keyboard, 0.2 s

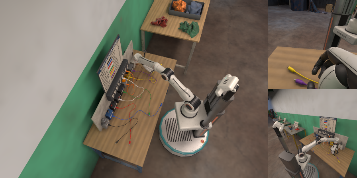R 139 1764 1304, 25 88 40, 81 4 -59, 11, tips 24 43 154, 25 90 157, 9 62 105, -14 57 94, -31 56 84. Base. Camera 1819, -5 87 50, 100 5 0

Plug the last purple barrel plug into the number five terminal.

> d5 f11 w4 e1
